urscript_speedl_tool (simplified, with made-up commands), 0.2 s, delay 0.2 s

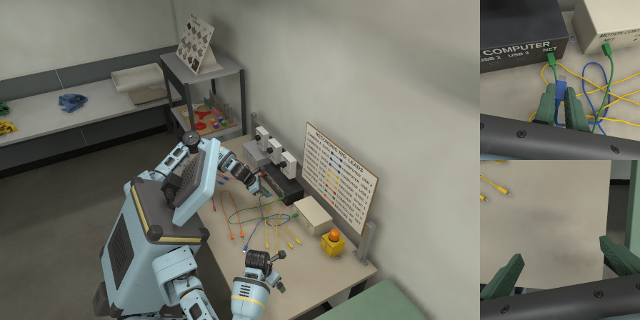R 72 1162 695, 26 94 23, 66 0 -75, 110. L 87 1206 1211, 64 77 1, 1 0 -100, 15. Base. Camera 1310, -3 63 78, 100 4 0

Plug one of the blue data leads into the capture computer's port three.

right: speedl(in_tool([0.000, 0.000, 0.000, 0.00, 0.00, 0.00]), a=5)
right: rq_move(0)
left: speedl(in_tool([0.027, -0.092, 0.028, 0.45, 0.00, -0.55]), a=5)
left: rq_move(255)
set_base([0.000, 0.000, 0.00])
